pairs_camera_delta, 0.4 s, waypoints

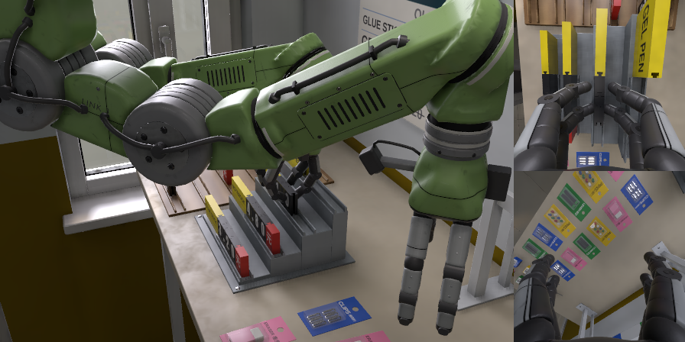R 193 110 598, 2 89 46, 39 -43 81, 126, tips 18 -74 147, 18 74 147, -18 74 147, -18 -74 147. L 51 30 982, -8 74 67, 93 -18 31, 23, tips 19 19 147, 18 -20 146, -18 -13 145, -18 13 145. Base. Camera 1429, -2 -89 -46

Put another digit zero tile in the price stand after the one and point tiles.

R: position x=+0 y=+0 z=+0 middle middle_x=+0 middle_y=+0 middle_z=+0 | L: position x=-1 y=-25 z=-10 grip=+7 thumb thumb_x=+0 thumb_y=+4 thumb_z=+0 index index_x=+0 index_y=-3 index_z=+0 middle middle_x=+0 middle_y=-3 middle_z=+0 ring ring_x=+0 ring_y=+3 ring_z=+0 | base forward=+0 left=+0 turn_left=+0.0
